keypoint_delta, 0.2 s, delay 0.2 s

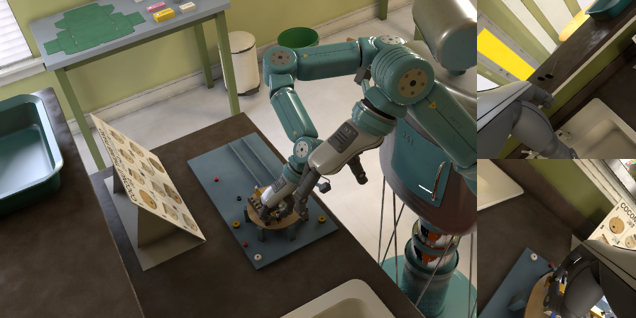R -30 1048 870, -3 100 -1, -96 -3 -29, 2, tips 17 34 106, 18 57 108, 7 44 63. L 74 612 552, 0 100 0, 89 0 45, 96, tips 15 12 123, 21 -106 124, 4 -106 125. Base. Camera 1137, -9 68 73, 99 13 0

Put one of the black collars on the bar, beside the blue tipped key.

R500501500504499501496499499t500497500i500501500m500500500 L500500500 B500500500
